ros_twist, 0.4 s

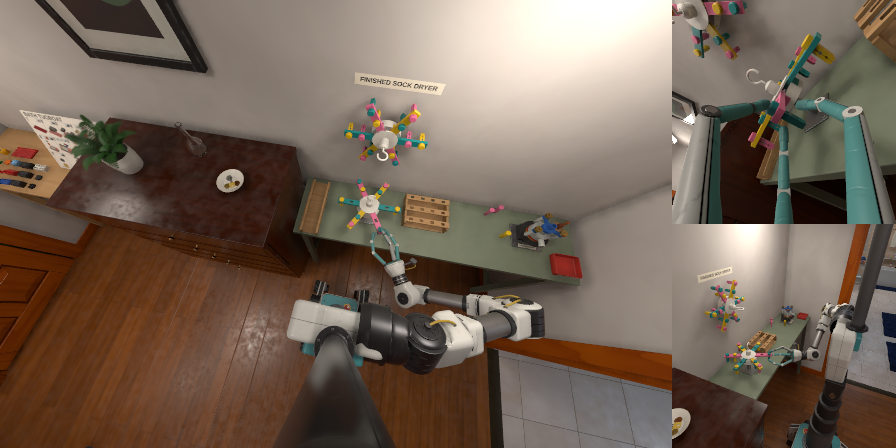R 423 -118 906, 87 50 2, 2 0 -100, 43, tips 0 -29 200, 23 13 199, -24 14 200. Base. Camera 61 2 1851, 35 8 -93, 21 -98 -1

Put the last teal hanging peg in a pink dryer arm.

twist: {linear: {x: 0.000, y: 0.000, z: -0.016}, angular: {x: 0.00, y: 0.00, z: 0.00}}
gripper: {position: 0.030}
thumb: {thumb_x: 0.000, thumb_y: 0.005, thumb_z: -0.002}
index: {index_x: 0.000, index_y: 0.000, index_z: 0.000}
middle: {middle_x: 0.000, middle_y: 0.000, middle_z: 0.000}
cmd_vel: {linear: {x: 0.000, y: 0.000}, angular: {z: 0.000}}
